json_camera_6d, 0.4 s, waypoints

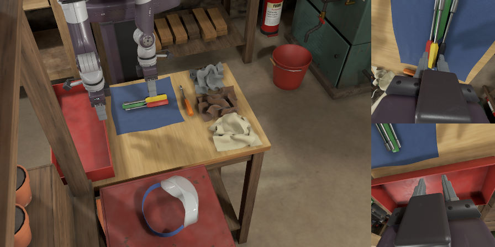R -296 -42 1357, 3 67 74, 25 71 -65, 43. L -131 -125 1498, 7 81 58, -23 -55 80, 26. Base. Camera 1874, -3 -68 -74
{"right": {"position": [-0.296, -0.042, 1.357], "rotation": [0.967, -0.205, 0.150, 0.253, 0.715, -0.652], "gripper": 0.043}, "left": {"position": [-0.131, -0.125, 1.498], "rotation": [-0.970, 0.194, -0.148, -0.233, -0.553, 0.800], "gripper": 0.026}, "base": [0.000, 0.000, 0.000]}

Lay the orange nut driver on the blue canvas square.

{"right": {"position": [-0.296, -0.043, 1.357], "rotation": [0.967, -0.205, 0.150, 0.253, 0.713, -0.654], "gripper": 0.043}, "left": {"position": [-0.127, -0.138, 1.486], "rotation": [-0.960, 0.220, -0.174, -0.270, -0.549, 0.791], "gripper": 0.029}, "base": [0.000, 0.000, 0.000]}
